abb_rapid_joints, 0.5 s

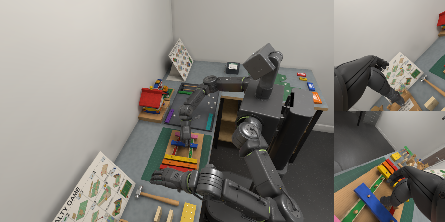R joints 74 12 -91 95 95 -55 -37, 375 128 896, 0 1 -100, -40 92 1, 38, tips 11 14 105, 17 64 105, 3 64 105, -8 34 56, -18 33 50. L joints 105 128 -68 113 109 -69 -14, 280 548 1181, 35 0 -94, -94 0 -35, 81, tips 13 10 103, 18 -89 104, 3 -90 105, -11 -90 102, -24 -88 86. Torso joints 719. Base. Camera 74 859 1845, 38 -65 -66, -89 -45 -7
T_ROB_R: MoveAbsJ [74.1,11.6,-91.0,94.9,95.2,-55.5,-36.7], vmax, fine, tool0;
T_ROB_R: g_MoveTo 37.6;
T_ROB_R: Set_thumb [11.1,14.0,104.6];
T_ROB_R: Set_index [17.3,64.2,105.2];
T_ROB_R: Set_middle [3.5,64.3,105.2];
T_ROB_R: Set_ring [-8.3,33.6,55.7];
T_ROB_R: Set_little [-18.1,32.6,50.3];
T_ROB_L: MoveAbsJ [104.8,128.1,-67.9,113.0,108.8,-68.8,-13.9], vmax, fine, tool0;
T_ROB_L: g_MoveTo 80.6;
T_ROB_L: Set_thumb [12.7,10.4,103.3];
T_ROB_L: Set_index [17.7,-89.1,104.2];
T_ROB_L: Set_middle [3.3,-89.6,105.2];
T_ROB_L: Set_ring [-10.5,-90.1,102.1];
T_ROB_L: Set_little [-23.7,-87.9,85.7];
Set_torso [719.1];
Set_base [0.0,0.0,0.0];

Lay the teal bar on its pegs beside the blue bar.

T_ROB_R: MoveAbsJ [74.3,10.5,-91.2,94.2,95.0,-55.6,-36.1], vmax, fine, tool0;
T_ROB_R: g_MoveTo 37.4;
T_ROB_R: Set_thumb [11.0,14.3,104.5];
T_ROB_R: Set_index [17.3,63.8,105.3];
T_ROB_R: Set_middle [3.7,63.8,105.0];
T_ROB_R: Set_ring [-8.3,34.5,55.2];
T_ROB_R: Set_little [-17.7,32.5,49.8];
T_ROB_L: MoveAbsJ [105.1,128.1,-68.7,111.6,109.3,-68.8,-15.4], vmax, fine, tool0;
Set_base [11.3,-61.3,0.1];
